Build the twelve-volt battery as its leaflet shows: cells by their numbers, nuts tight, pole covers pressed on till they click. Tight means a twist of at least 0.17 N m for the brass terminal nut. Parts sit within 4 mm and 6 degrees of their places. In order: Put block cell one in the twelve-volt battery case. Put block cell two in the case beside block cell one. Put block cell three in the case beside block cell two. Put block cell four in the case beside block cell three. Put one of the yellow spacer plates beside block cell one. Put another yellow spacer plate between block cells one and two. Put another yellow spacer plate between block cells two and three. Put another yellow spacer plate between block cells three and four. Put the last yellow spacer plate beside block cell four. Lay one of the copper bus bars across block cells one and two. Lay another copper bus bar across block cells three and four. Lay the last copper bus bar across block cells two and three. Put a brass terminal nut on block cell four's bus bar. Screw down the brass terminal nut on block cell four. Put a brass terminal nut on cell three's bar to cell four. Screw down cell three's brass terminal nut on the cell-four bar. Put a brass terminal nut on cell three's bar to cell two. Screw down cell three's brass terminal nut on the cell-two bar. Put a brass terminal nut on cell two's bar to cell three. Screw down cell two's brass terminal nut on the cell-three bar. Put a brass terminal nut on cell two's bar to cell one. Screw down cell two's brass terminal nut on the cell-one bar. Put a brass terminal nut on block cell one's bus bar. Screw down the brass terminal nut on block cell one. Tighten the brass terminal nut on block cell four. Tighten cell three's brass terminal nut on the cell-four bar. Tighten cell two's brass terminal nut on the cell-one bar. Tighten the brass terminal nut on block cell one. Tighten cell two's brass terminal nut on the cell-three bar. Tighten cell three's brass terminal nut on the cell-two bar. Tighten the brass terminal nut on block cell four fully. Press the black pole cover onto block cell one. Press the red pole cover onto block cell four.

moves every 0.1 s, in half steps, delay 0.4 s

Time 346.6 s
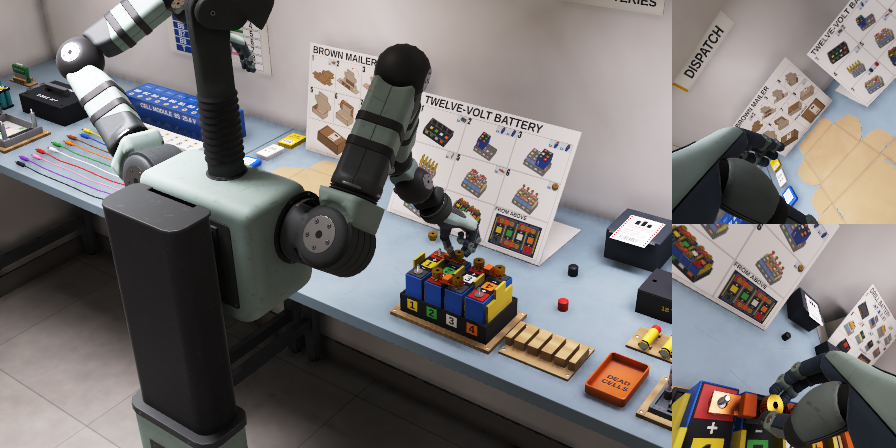C529 R546737637499600500599501510014t513526604i520554605m505553605r491536546e515629606 L434668720500600499438499422081t513510603i518411604m503411605r489410602e365640673

R502496496500618500500t503519493i498491497
R501498494500616500500m500490495e511558529
R501498494502616500500
R501496494502616500500e525546512
R501496494502616502500e545536492
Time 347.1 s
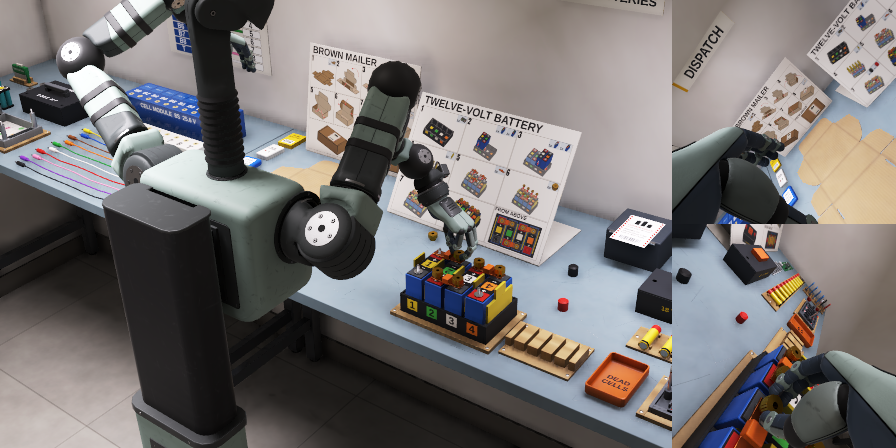C529 R546737637500600499555499417014t512526604i520553604m505553605r491537546e516644617 L434668720500600499438499422081t513510603i518411604m503411605r489410602e365640673

R501496494500616502500e568524470
R501498494500614502500e591514441
R499498494500606500500e604508412
R499496494502592500500
R499496494502556500500
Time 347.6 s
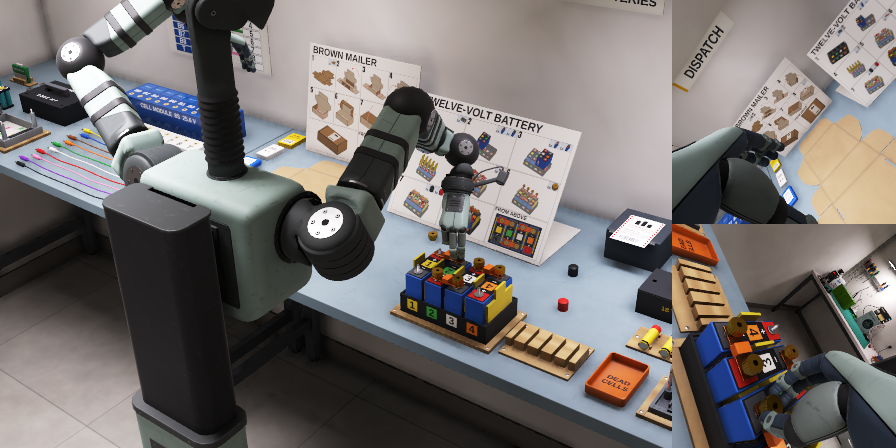C529 R546737637500600499462499407014t513526604i520553604m506553605r491537546e523654618 L434668720500600499438499422081t513510603i518411604m503411605r489410602e365640673

hold
hold
hold
R500494496502496500500t503514496i499494498m499493497
R500492496502494500500t500504499i500498499m500498499
